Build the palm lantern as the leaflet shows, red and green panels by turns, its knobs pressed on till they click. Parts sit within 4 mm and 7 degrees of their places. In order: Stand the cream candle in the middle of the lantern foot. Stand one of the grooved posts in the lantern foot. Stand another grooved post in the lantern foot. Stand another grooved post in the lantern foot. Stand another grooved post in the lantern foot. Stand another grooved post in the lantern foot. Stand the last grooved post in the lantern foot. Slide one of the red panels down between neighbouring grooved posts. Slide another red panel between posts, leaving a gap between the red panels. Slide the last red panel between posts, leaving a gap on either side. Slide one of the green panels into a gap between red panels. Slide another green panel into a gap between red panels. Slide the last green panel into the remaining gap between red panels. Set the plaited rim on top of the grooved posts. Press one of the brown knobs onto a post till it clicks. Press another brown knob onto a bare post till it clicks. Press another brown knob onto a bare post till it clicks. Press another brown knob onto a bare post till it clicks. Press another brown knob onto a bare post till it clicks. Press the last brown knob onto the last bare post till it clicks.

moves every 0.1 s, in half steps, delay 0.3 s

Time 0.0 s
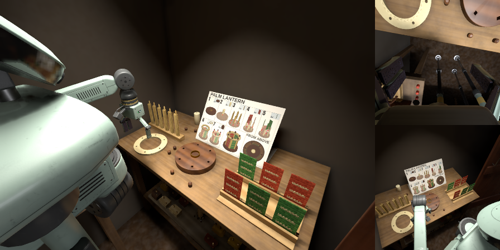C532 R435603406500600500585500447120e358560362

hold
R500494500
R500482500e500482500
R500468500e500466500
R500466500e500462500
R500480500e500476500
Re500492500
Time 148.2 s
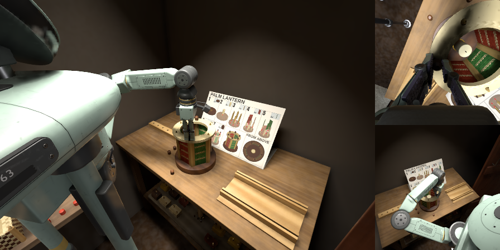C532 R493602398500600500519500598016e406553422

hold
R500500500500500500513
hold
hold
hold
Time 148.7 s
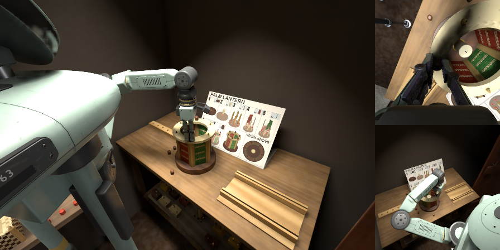C532 R493603398500600500519500598016e406554422

hold
hold
R498470500500502500506
R490444500498504498500
R458456497494516488500
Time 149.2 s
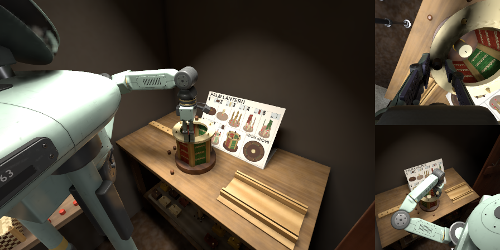C532 R493603398500600500519500598030e406554422

R422490493490530480500
R402518493490538474500
R404534493490538474500
R424564493492530480500
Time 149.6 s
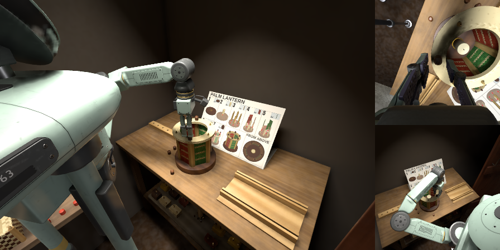C532 R487595398505600497527502596036e395557421

R448594495494522486500
R472610496498512492500
R484614498498506496500
R492612498e480582482
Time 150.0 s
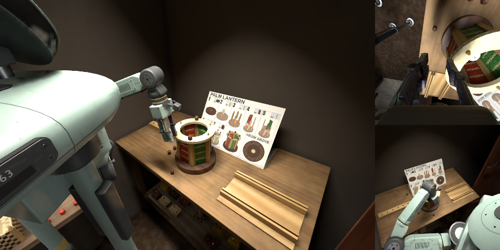C532 R470605397520597488549501587036e373582418

R496612498500502500500
R498594498
R498574500
R500542500
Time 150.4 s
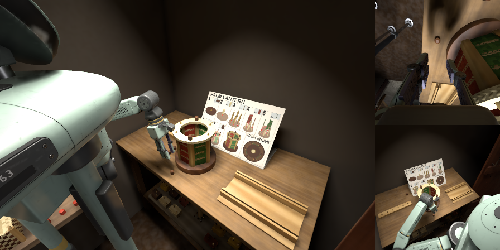C532 R467626396522596486553501585036e368596414

hold
R500500500
hold
R500502500
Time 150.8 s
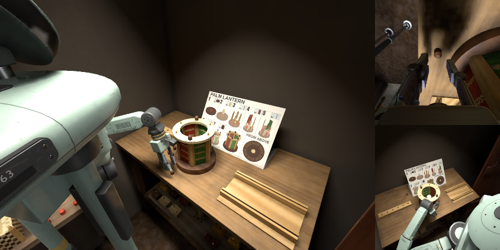C532 R467642396522596486553500585036e366606411

R500516502
R500532502
R500542500
R498538500
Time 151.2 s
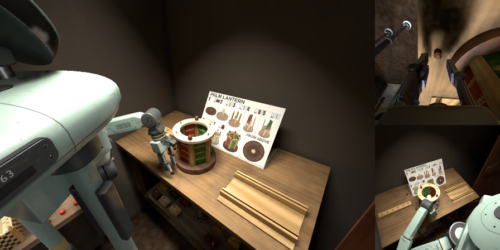C532 R467642396522597486553500585036e366606411

R498524500
R500508500
hold
hold
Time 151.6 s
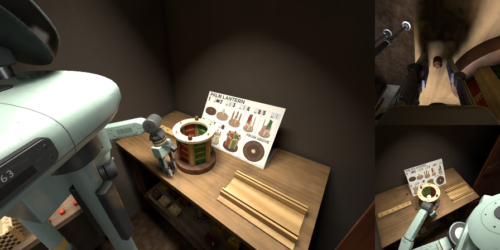C532 R466650396522597486553500585036e365609409

R500500500500498500464
hold
R500500500500500500500
hold
hold
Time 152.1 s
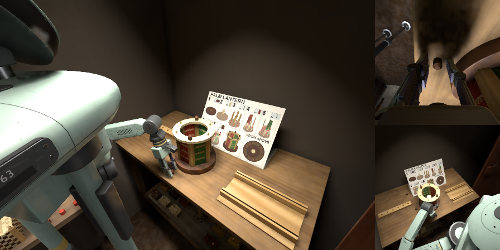C532 R467650396522597486552500585033e365610409

hold
hold
hold
hold
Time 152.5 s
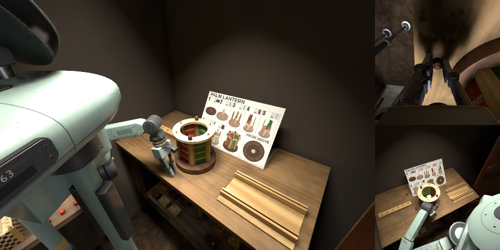C532 R467650396522597486553500585017e365610409

hold
R500470500
R500440500
R500414500
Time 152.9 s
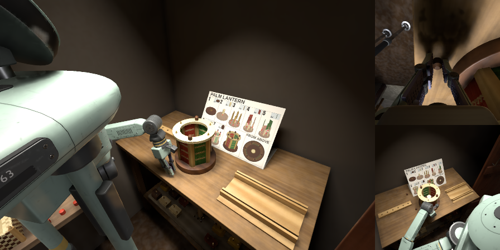C532 R467650396522597486553500585017e365610409

R500400500
R500392500e522442522
R500390500
R500392500
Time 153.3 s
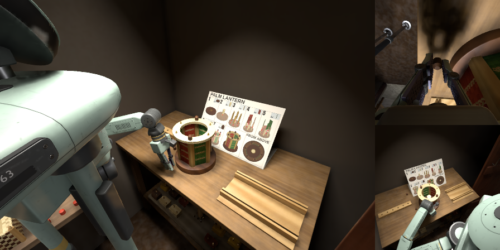C532 R466637396522597487553500585017e366601412

R502390502
R506398510498498500500
R514404524498496500500
R529426552500492502500
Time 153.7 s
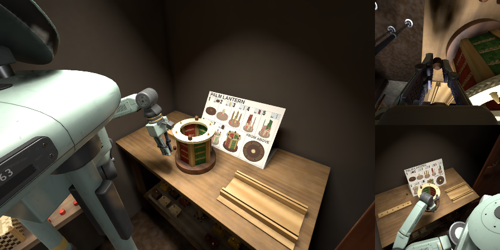C532 R466617396522597487553500585017e369591415

R539454571500488502500e524432504
R537484569500488500500e514452500
R527506552502490498500e508480500
R514512528502494498500
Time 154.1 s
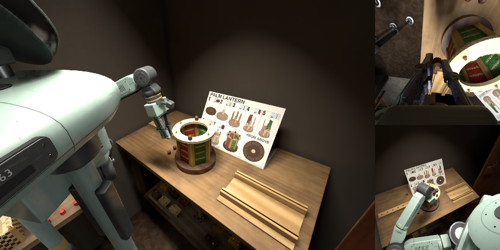C532 R470597404522597487549501587017e376575418

hold
hold
R500500500
R502502502
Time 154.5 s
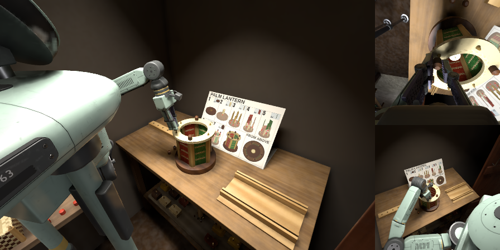C532 R475597412523597488544501590017e377572418

R502510502
R502516502
R500520502
R500522502
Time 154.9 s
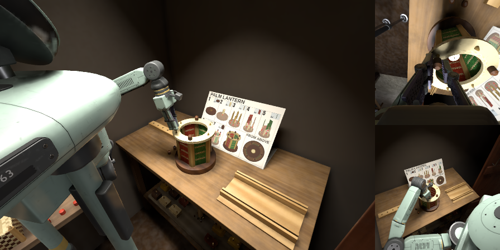C532 R475597413523597488544500590017e377572418

R500524500
R500522498
R500518500
hold
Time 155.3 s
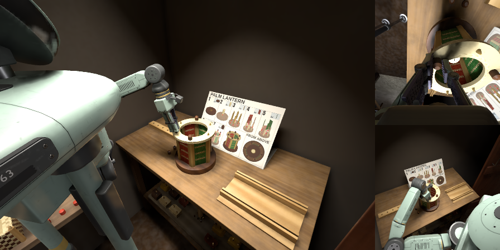C532 R476602413523597488544500590017e377575418

hold
hold
R500506500
R500496500
